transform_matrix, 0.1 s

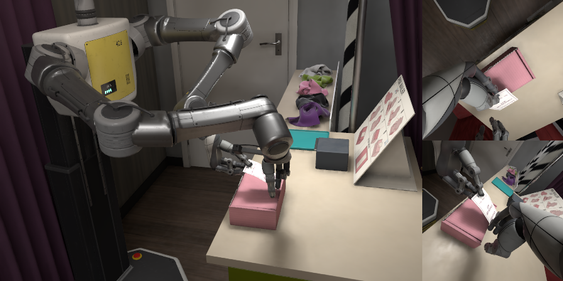R 712 -134 994, 0 0 -100, -14 99 0, 30, tips 15 28 134, 25 74 135, 7 73 136, -11 43 71. L 607 -57 1004, 92 13 -38, 38 5 93, 0, tips 17 -43 134, 26 -55 136, 7 -55 134, -11 -47 60. Base. Camera 995 -1055 1581, -41 81 -41, 91 42 -7
right matrix: -0.989 -0.145 -0.001 0.712 -0.145 0.989 -0.002 -0.134 0.002 -0.002 -1.000 0.994; gripper: 0.030; thumb: 0.015 0.028 0.134; index: 0.025 0.074 0.135; middle: 0.007 0.073 0.136; ring: -0.011 0.043 0.071
left matrix: -0.144 0.376 0.916 0.607 0.990 0.052 0.134 -0.057 0.002 0.925 -0.379 1.004; gripper: 0.000; thumb: 0.017 -0.043 0.134; index: 0.026 -0.055 0.136; middle: 0.007 -0.055 0.134; ring: -0.011 -0.047 0.060
base: 0.000 0.000 0.000

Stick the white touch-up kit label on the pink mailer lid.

right matrix: -0.989 -0.145 -0.002 0.711 -0.145 0.989 -0.001 -0.128 0.002 -0.001 -1.000 0.991; gripper: 0.029; thumb: 0.014 0.028 0.134
left matrix: -0.144 0.400 0.905 0.598 0.990 0.058 0.131 -0.059 0.000 0.915 -0.404 0.974; thumb: 0.017 -0.053 0.130; index: 0.024 -0.050 0.134; middle: 0.007 -0.051 0.132
